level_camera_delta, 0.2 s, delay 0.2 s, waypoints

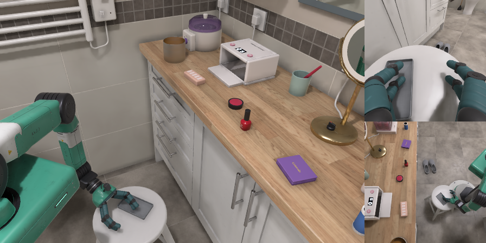R -218 943 653, 73 52 -44, -52 0 -86, 89, tips 18 -52 147, 18 52 147, -18 52 147, -18 -53 147. Camera 1423, 0 60 80, 100 0 0

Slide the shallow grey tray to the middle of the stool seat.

R490500475506502509499t500500500i500500500m500500500r500500501
